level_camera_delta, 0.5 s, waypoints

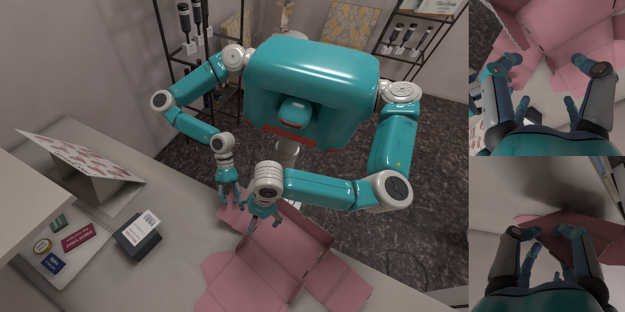R -11 720 363, 11 76 -64, 81 -44 -39, 28, tips 0 -20 123, 20 0 123, 0 21 123, -21 0 123. L 81 640 267, -1 100 0, 88 1 -48, 95, tips 0 55 123, 54 0 123, 0 -54 123, -54 0 123. Base. Camera 1696, 1 79 62, 100 -1 0

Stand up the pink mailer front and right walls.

R500500500500500500481t500510500i490500500m500490500r509500500 L500500500500500500501t500501500i500500500m500500500r500500500
